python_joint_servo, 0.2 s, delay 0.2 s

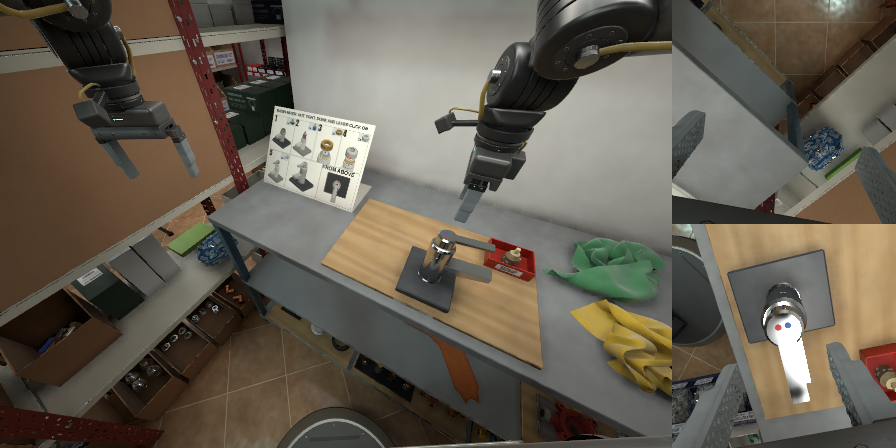R joints 142 33 -123 114 -72 37 -74, 459 -263 271, 1 0 -100, 86 -52 1, 61. L joints 139 29 -129 85 -83 42 134, 542 327 309, 0 0 -100, 0 100 0, 110. Torso joints 725. Base. Camera 132 -3 545, 72 -3 -70, -4 -100 0
right.servo_j([2.470, 0.581, -2.139, 1.997, -1.254, 0.646, -1.294])
right.gripper.move(0.061)
left.servo_j([2.418, 0.503, -2.257, 1.490, -1.455, 0.729, 2.342])
left.gripper.move(0.110)
torso.move(0.725)
base.move(0.000, 0.000, 0.000)

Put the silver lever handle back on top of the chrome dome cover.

right.servo_j([2.487, 0.573, -2.157, 1.992, -1.243, 0.660, -1.297])
left.servo_j([2.420, 0.503, -2.257, 1.488, -1.457, 0.731, 2.339])
torso.move(0.724)
